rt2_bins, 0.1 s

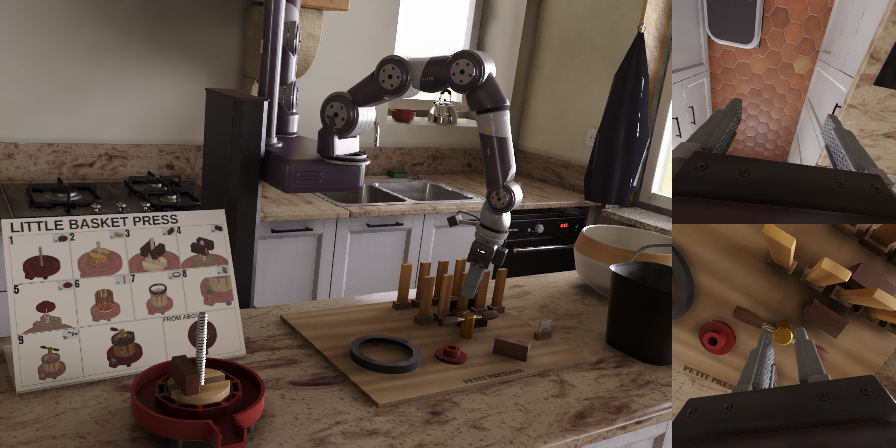R 229 -506 122, -9 16 -98, 81 59 2, 28. L 191 415 352, 0 0 -100, 0 100 0, 94. Base. Camera -800 -1566 623, 51 82 -26, 86 -50 10

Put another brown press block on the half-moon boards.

0 132 129 126 130 128 116 71 128 128 128 128 128 128 0 128 128 128
